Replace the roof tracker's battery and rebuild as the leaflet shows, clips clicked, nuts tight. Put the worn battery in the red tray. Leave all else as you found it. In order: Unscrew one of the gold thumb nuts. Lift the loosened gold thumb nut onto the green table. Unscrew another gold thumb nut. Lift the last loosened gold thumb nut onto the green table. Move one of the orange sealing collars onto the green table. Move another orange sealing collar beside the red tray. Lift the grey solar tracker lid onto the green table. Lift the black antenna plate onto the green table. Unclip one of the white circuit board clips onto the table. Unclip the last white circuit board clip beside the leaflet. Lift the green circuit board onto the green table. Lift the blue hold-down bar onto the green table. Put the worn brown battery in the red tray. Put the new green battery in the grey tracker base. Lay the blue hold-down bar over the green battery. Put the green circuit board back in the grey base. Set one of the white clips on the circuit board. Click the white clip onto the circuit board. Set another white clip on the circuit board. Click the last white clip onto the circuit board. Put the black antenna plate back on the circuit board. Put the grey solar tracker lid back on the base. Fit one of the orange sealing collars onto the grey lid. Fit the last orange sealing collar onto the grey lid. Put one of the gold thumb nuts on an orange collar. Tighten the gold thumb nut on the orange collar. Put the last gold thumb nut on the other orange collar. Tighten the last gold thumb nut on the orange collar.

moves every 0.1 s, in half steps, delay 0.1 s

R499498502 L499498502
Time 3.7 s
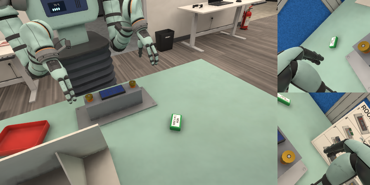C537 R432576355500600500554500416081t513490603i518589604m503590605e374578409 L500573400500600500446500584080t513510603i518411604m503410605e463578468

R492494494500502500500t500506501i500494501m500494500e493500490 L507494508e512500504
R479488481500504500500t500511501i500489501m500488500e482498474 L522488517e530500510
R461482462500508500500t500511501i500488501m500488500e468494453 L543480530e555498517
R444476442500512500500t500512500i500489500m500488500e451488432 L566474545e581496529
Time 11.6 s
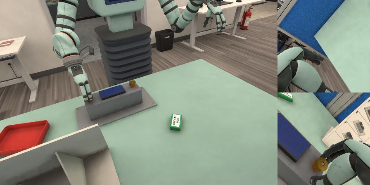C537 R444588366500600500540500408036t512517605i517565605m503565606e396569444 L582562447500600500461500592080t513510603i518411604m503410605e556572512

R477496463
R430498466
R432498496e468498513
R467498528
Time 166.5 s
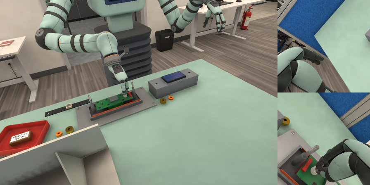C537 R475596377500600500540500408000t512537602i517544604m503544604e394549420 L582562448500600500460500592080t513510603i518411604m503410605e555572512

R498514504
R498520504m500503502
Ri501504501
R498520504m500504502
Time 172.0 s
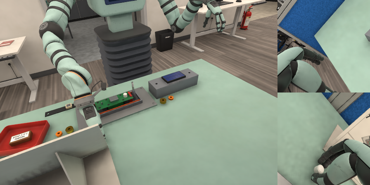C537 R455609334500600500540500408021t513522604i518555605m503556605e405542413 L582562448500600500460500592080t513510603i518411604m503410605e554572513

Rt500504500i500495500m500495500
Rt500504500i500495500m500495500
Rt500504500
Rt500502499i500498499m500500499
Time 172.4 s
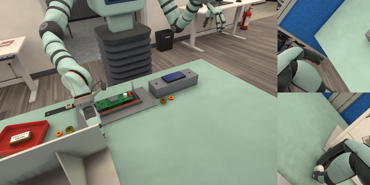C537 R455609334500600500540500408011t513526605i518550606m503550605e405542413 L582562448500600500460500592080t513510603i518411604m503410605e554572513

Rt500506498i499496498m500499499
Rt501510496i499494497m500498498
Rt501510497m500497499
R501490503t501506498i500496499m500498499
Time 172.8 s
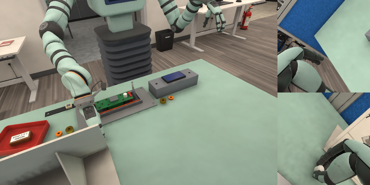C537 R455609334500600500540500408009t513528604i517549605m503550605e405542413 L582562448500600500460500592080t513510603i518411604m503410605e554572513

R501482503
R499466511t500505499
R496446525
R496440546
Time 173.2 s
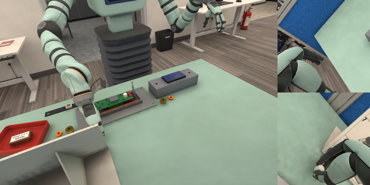C537 R455606335500600500539500408009t513528604i518549605m503550605e402541413 L582562448500600500460500592080t513510603i518411604m503410605e554572513

R494442567t501508498i500495498m501497499
R493450582t501509497
R494458589i499494498e438486519
R494470588t501510497m500496499
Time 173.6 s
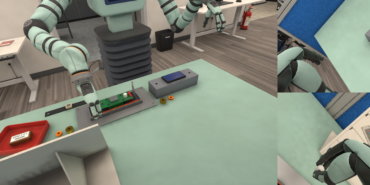C537 R454594348500600499539499408009t513528604i518548605m504550605e387539417 L582562448500600500460500592080t513510603i518411604m503410605e554572513

R495486581
R497502562
R498518538
R499520520
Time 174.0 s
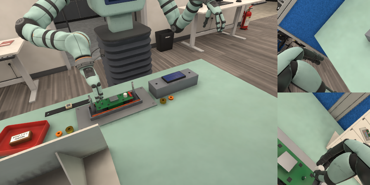C537 R453590365500600499539499408008t513528604i517548605m503550605e378538421 L582562448500600500460500592080t513510603i518411604m503410605e555572512

R498512508
hold
hold
hold
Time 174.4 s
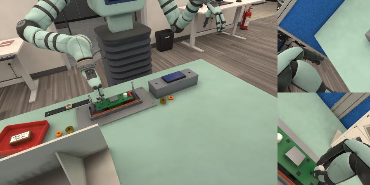C537 R453594367500600500540500408008t513528604i517549605m503550605e377540422 L582562448500600500460500592080t513510603i518411604m503410605e555572512

R501502503
R502508501499498502500
R501512503
R501512503
R499510502
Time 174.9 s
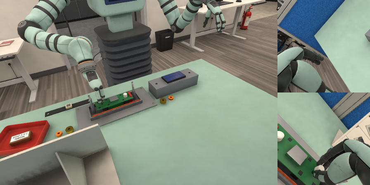C537 R453596367500600500540500409008t513528604i517549605m503550605e378541423 L582562448500600500460500592080t513510603i518411604m503410605e555572512

R499508502
R499506502
R499506502
hold
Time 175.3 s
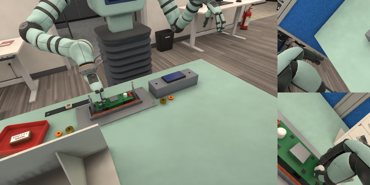C537 R453598367500600500540500409008t513528604i517549605m503550605e378542423 L582562448500600500460500592080t513510603i518411604m503410605e555572512

R501498503
hold
hold
Rt500506498i500495498
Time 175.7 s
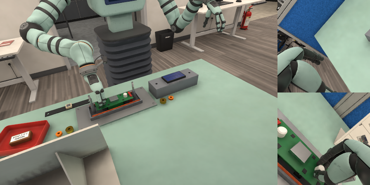C537 R453599367499600500540500409008t513528604i517548605m503550605e379542423 L582562448500600500460500592080t513510603i518411604m503410605e555572512

Rt500502499i500498499m500499499
Rt500499500i500501500m500501500
Rt500499500i500502500m500502500
Rt500499500i500502500m500502500
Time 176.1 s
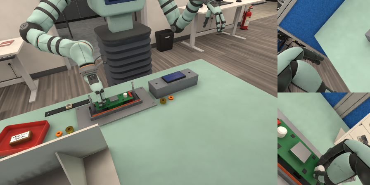C537 R453599367499600500540500409010t513527604i517549605m503550605e379542423 L582562448500600500460500592080t513510603i518411604m503410605e555572512

Rt500498500i500503500m500503500
Rt500495500i500506500m500506500
Rt500496500i500506500
hold
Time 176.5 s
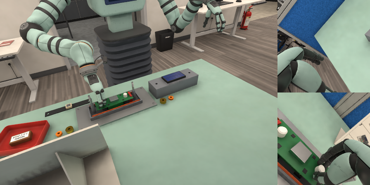C537 R453599367499600500540500409017t512524604i517553605m503554605e379543423 L582562448500600500460500592080t513510603i518411604m503410605e555572512

hold
R499496502
R499488502
R499482502
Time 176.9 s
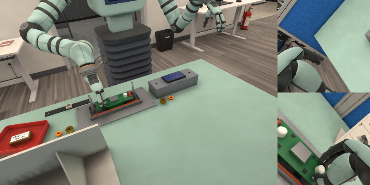C537 R453599367499600500540500409023t512522604i518557605m503557605e379542423 L582562448500600500460500592080t513510603i518411604m503410605e555572512

R498478504
R498476504
hold
R499494502
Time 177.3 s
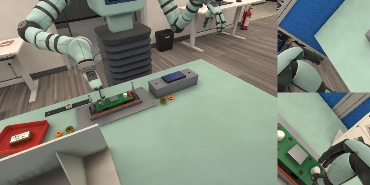C537 R453595367500600500540500409023t512522604i518557605m503557605e378541423 L582562448500600500460500592080t513510603i518411604m503410605e555572512

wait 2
Rt500502500i500498500m500497500
Rt500504500i500496500m500495500
Rm500495500
Rt500503500i500496500m500495500
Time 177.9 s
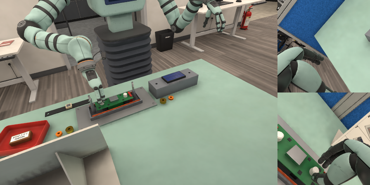C537 R452595367500600500540500409019t512523604i517555605m503555605e377540423 L582562448500600500460500592080t513510603i518411604m503410605e555572512

Rt500503500i500496500m500495500
Ri500496500m500495500
Rt500503501i500496500
Rt500503501i500496500
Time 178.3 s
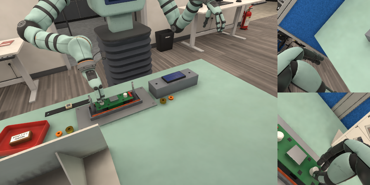C537 R452595367500600500540500409010t513527604i517550605m503549605e377540423 L582562448500600500460500592080t513510603i518411604m503410605e555572512

Rt500504500
Rt500505498i500497499m500498499
Rt501515495i500491497m500495498
R499502502501502498500t500504499i500498499m500499499
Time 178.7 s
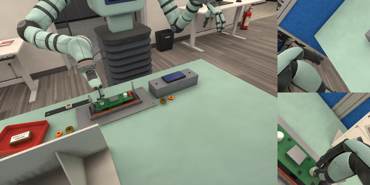C537 R453595367500600500540500409003t513531604i517546605m503547605e377540423 L582562448500600500460500592080t513510603i518411604m503410605e555572512

R499508502t501510497i499494498m500497499
R499512502t500496502i500502501m500503501
R499512502i500502501
R498518504
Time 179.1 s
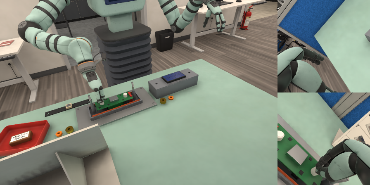C537 R453596367501600500540500408000t512536603i517544604m503544604e378541423 L582562448500600500460500592080t513510603i518411604m503410605e555572512

R498520504t501495502i500503501m500503502
R496520503t501497501i501504501m500503502
hold
Ri501505502m500505503
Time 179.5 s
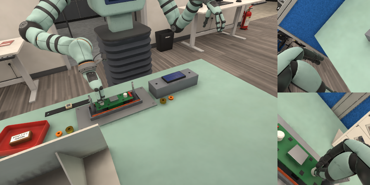C537 R453596367501600499540499408000t512532605i517543604m504544604e378542423 L582562448500600500460500592080t513510603i518411604m503410605e554572512

Ri501506503
Rm500506504
R498516504t500494500i501511503m500510504
R498504504t500487499i501519502m500517503
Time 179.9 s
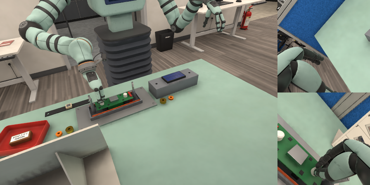C537 R453596367501600499540499408000t513532605i518544605m504545604e378542423 L582562448500600500460500592080t513510603i518411604m503410605e554572512

R499490502t500486500i501526501m500524502
R501474498t500491500i500518499m500524501
R500464500i499502499m500506499
R500474504i499495500m500495499
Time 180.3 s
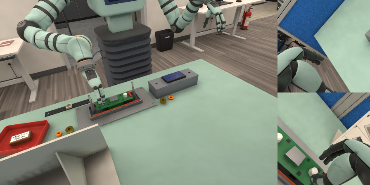C537 R453593367500600500540500408036t513519605i518566605m504568606e377540423 L582562447500600500460499592080t513510603i518411604m503410605e555572512

Rm500492499
Ri500497500
hold
hold
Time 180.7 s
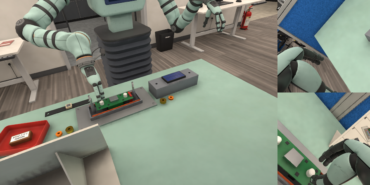C537 R453591367500600500540500408031t513518605i517561606m504561605e377539422 L582562448500600500460500592080t513510603i518411604m503410605e555572512

hold
R500498500
hold
hold
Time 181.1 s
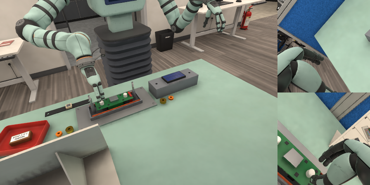C537 R453591367500600500540500408030t513518605i518561606m504561605e377539422 L582562448500600500460500592080t513510603i518411604m503410605e555572512

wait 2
Rt500496501i500506501m500494497
Rt500487501i498516501m500485487
Rt500478500i496523499m501478471
Rt500476498i496521497m501483465
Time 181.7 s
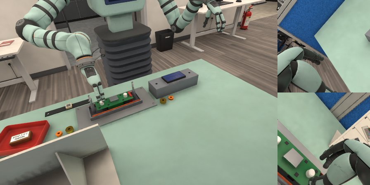C537 R453591367500600500540500408038t513510606i517572607m504549596e377539422 L582562448500600500460500592080t513510603i518411604m503410605e555572512

Ri497513497m501492473
Rm501498489
Rm500500495
hold
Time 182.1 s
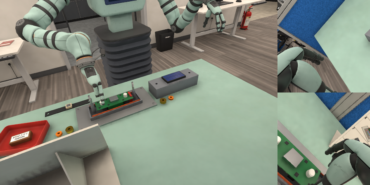C537 R453591367500600500540500408060t513490603i513589604m505537564e377539422 L582562448500600500460500592080t513510603i518411604m503410605e555572512

Rm500500498
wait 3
R495480504t500508501i500491499
R486464506t500512497i500484491
R455456512t500515490i500484487
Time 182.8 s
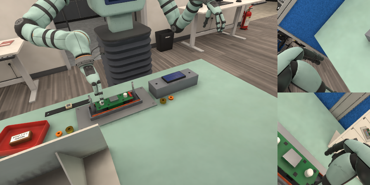C537 R452589367500600500540500408053t513494604i513582604m505537563e376538422 L582562448500600500460500592080t513510603i518411604m503410605e555572512

R423458521t500512487i500489489
R405470526t500510489i500492495
R395488528t500508495i500496499
R395506528t500504498i500497500e432434552
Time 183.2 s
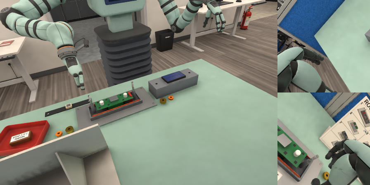C537 R435582371500600500540499408028t513510592i513566591m505537563e363528428 L582562448500600500460500592080t513510603i518411604m503410605e555572512

R400522526t500503500i500499500
R415548523t500502499i500497499m500500499
R436570518t500501500i500499500m500500499
R462574512i500498500
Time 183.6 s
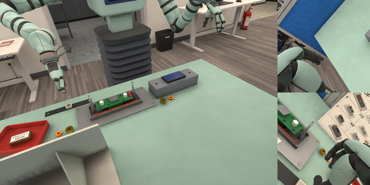C537 R414590376500600500540500408023t513514591i514563591m505537562e351517438 L582562448500600500460500592080t513510603i518411604m503410605e555572512

R481564506499502502500t500503499i500496499m500500499
R493544505t501501500i500501500m500500501
R498526504m500500501
R501510503
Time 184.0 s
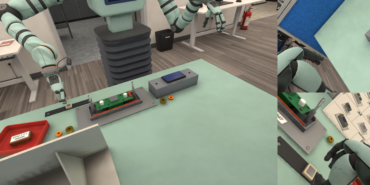C537 R410603377500600500539500408021t513516590i514562591m505537562e351525442 L582562447500600500460500592080t513510603i518411604m503410605e555572512

Rt500499500
hold
R501498503
R501500503
R501510503
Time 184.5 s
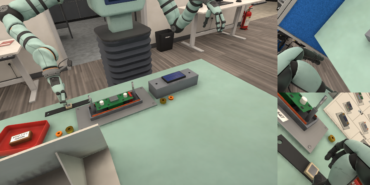C537 R410604377500600500539500408023t514515590i513564591m505537562e351527442 L582562448500600500460500592080t513510603i518411604m503410605e555572512

R501522503
R501532503
R499536502
R501524503
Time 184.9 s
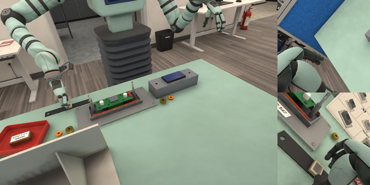C537 R410609377500600500539500408023t514515590i513564591m505537562e352531442 L582562448500600500460500592080t513510603i518411604m503410605e555572512

R501504503500500500500
hold
hold
hold
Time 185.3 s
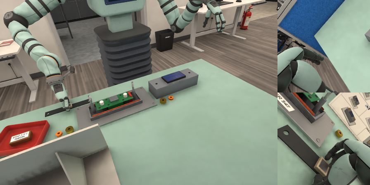C537 R410612377500600500539500408023t514515590i513564591m505537562e353533443 L582562448500600500460500592080t513510603i518411604m503410605e555572512

hold
Rt500505500i500495500
Rt501511500i501489500
Rt501511500i501489500
Rt500501499i500499499m500500499
Rt500502498i501498498m500500498
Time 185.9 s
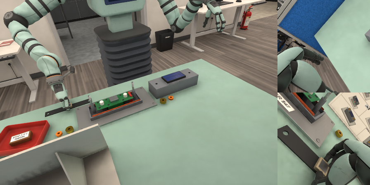C537 R410612377500600500539500408012t514522591i514556592m505537562e353533443 L582562448500600500460500592080t513510603i518411604m503410605e555572512

Rt500506497i501494496m500500497
R502492501i501493497m500500497
R502482501t501509497i501491497m500500497
R502464501m500500497
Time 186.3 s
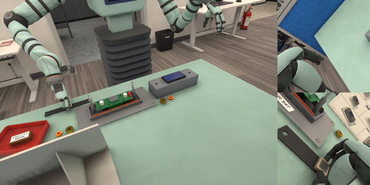C537 R410612377500600500539500408011t514523590i514556590m505537560e353533443 L582562448500600500460500592080t513510603i518411604m503410605e555572512

R504442502
R511422501i502490496m500500497
R525412500
R544416498
